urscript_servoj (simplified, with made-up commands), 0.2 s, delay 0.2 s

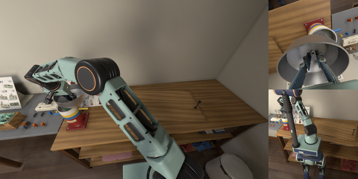R joints -41 48 24 64 -41 63 72, 503 503 264, 37 0 -93, -1 100 0, 22. Torso joints 418. Base. Camera 4 127 761, 74 -8 -67, -11 -99 0
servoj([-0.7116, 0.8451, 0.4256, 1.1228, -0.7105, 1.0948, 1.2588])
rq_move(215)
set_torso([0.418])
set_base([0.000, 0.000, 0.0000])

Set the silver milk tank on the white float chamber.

servoj([-0.8152, 0.9420, 0.4123, 0.9436, -0.7144, 1.1748, 1.2694])
rq_move(255)
set_base([0.000, 0.000, 0.0001])
